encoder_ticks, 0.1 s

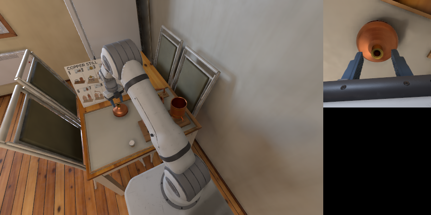R joints -12 47 86 0 47 -11, 659 130 110, -1 0 -100, 39 -92 0, 52. Torso joints 483. Camera -6 118 772, 58 -27 -77, -42 -91 0
1909,2583,3029,2050,2583,1927,52,483

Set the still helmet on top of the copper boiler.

1909,2589,3029,2050,2577,1927,52,483
